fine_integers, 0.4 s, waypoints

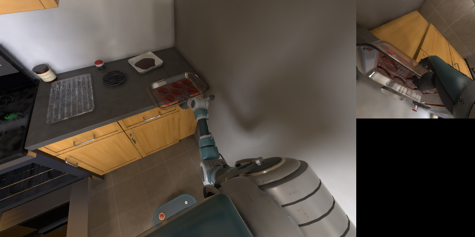R 657 -324 943, 100 3 -4, -4 -1 -100, 16, tips 16 48 119, 21 78 125, 4 79 125, -13 79 121, -27 79 109. Base. Head -25 55. Camera 123 -36 1551, 52 -24 -82, -42 -91 0
65662,-32435,94313,-12613,12140,-11743,1563,1564,4770,11856,2061,7815,12519,407,7851,12500,-1291,7852,12139,-2729,7865,10890,0,0,0,-4367,9591

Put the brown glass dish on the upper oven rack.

65045,-31644,98408,-12270,11897,-11877,0,1836,6248,10977,2061,5615,12019,403,6601,12201,-1191,7352,12039,-2664,7520,10901,-18,2,-8,-4356,9590
